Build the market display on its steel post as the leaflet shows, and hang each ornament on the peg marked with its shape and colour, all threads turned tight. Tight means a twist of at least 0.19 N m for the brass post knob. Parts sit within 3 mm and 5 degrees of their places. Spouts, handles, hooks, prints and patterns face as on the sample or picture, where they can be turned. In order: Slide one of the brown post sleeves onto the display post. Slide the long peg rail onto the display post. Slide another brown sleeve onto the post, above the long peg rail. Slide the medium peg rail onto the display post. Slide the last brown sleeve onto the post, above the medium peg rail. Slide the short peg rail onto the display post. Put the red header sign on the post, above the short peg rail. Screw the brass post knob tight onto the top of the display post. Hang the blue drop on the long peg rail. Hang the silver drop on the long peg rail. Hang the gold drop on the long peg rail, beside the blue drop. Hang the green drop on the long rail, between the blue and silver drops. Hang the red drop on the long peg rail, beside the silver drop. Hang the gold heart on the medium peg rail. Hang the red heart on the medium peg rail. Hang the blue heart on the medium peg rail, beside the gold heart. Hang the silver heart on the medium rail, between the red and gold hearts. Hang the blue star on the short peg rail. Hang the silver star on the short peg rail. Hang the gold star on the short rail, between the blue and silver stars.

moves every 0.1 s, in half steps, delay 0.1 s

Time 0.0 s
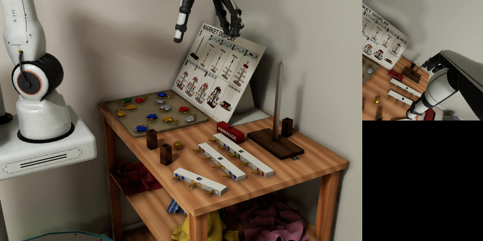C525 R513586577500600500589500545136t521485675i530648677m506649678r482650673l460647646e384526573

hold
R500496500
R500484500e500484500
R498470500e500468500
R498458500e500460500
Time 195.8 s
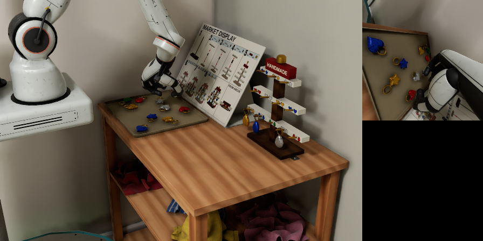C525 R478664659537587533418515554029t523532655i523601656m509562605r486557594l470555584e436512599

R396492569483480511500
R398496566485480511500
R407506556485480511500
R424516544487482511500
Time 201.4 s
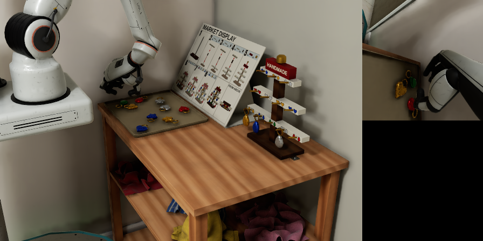C525 R438675685507586551401498516025t523534655i523599657m509562605r486557594l470555584e437524619

R500502500504498500500
hold
hold
R498508498
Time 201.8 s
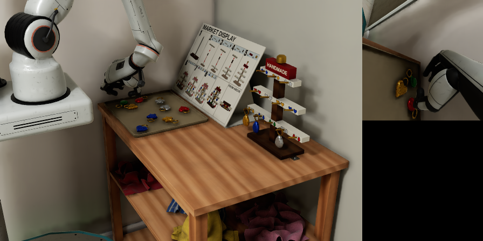C525 R438675685506585553401498515024t524534654i523598657m509562605r486557594l470555584e438525620

R500520500500498500500
R500526504
R500526504
R500524502
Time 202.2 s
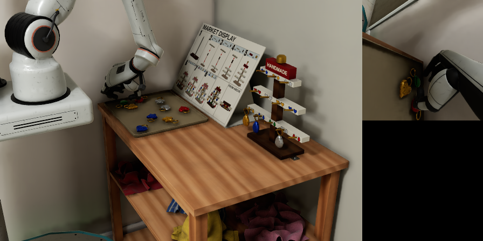C525 R438680686506585553401498514024t524534654i523598657m509562605r486557594l470555584e440528622

R500520500
R500510498
R500502498
hold
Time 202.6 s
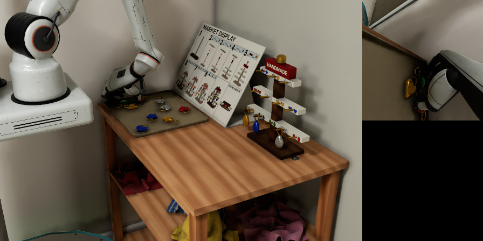C525 R438684686506585553401498514024t524534654i523598657m509562605r486557594l470555584e442532624

hold
Rt501505500i501494499
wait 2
Rt500503500i501495500
hold
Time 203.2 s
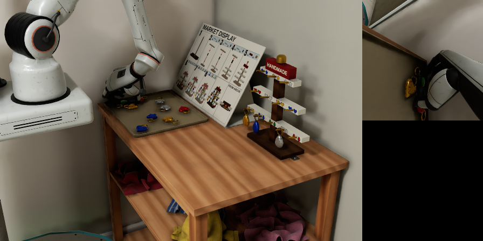C525 R438684686506585553401498514017t525539654i524593656m509562605r486557594l470555584e442531624

Ri500496500
Rt500502500i500495500
Rt500503500
Rt500500499i500499500
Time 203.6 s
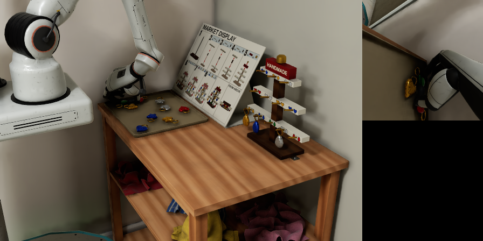C525 R438684686506585553401498514013t525541654i525589656m509562605r486557594l470555584e442531624

Rt500502499i501498499m500500496r500501496l500501497
Rr500500496l501500496
Rt500504499i500496498m500500495r500500496l501500496
Rt500504499m500500495r500500496l501501496
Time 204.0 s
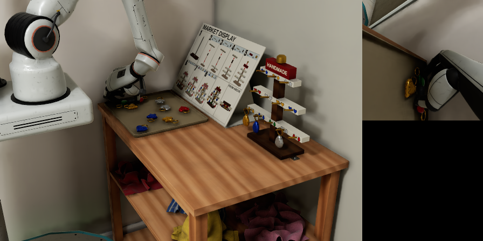C525 R438684686506585553401498514012t524541654i525588657m509562601r486557591l470556581e442531624

Rr500500496l500501496
Ri501496499m500500496r500501496
R502490498502502500500t501504499m500500496r500501496l500501497
R506476497502506502500m500500496l500501497
